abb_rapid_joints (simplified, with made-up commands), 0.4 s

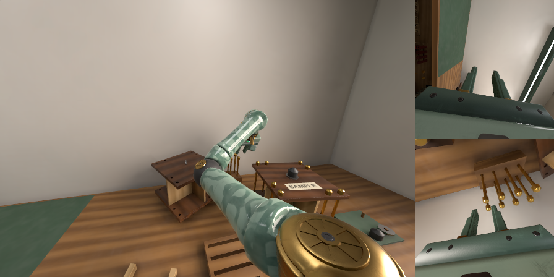R joints 96 28 65 92 81 133 76, 374 -733 968, 34 -39 -86, 75 66 0, 30. L joints 120 103 -107 97 -13 52 -19, 531 475 1007, 77 -63 0, 0 1 100, 34. Torso joints 169. Base. Head -60 18. Camera 194 -81 1245, 48 -83 -30, -87 -50 0
T_ROB_R: MoveAbsJ [95.7,28.3,64.8,92.0,80.8,132.7,76.1], v10, fine, tool0;
T_ROB_R: g_MoveTo 29.9;
T_ROB_L: MoveAbsJ [120.2,102.7,-106.9,97.0,-13.1,52.2,-19.0], v10, fine, tool0;
T_ROB_L: g_MoveTo 33.9;
Set_torso [169.2];
Set_base [0.0,0.0,0.0];
Set_head [-60.0,17.7];

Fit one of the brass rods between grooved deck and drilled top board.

T_ROB_R: MoveAbsJ [95.4,28.0,64.9,92.3,81.0,132.6,76.3], v10, fine, tool0;
Set_base [0.0,0.1,0.0];
Set_head [-59.9,17.7];
